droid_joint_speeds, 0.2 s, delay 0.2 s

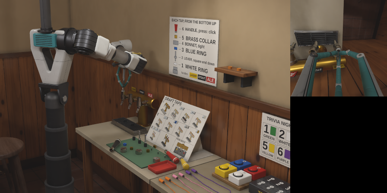R joints 64 20 -64 82 60 -87 25, 700 -36 277, 18 17 -97, 86 45 24, 3, tips 0 -9 199, 6 4 200, -6 4 199. Torso joints 527. Base. Camera -1595 -1310 882, 87 42 -25, 43 -90 0

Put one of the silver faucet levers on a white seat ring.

[0.12, -0.15, -0.04, -0.28, 0.09, -0.13, -0.08, 1.00, 0.000, 0.000, 0.000, 0.000, 0.000, 0.000, 0.000, 0.000, 0.000, 0.000, 0.000, 0.000, 0.00]
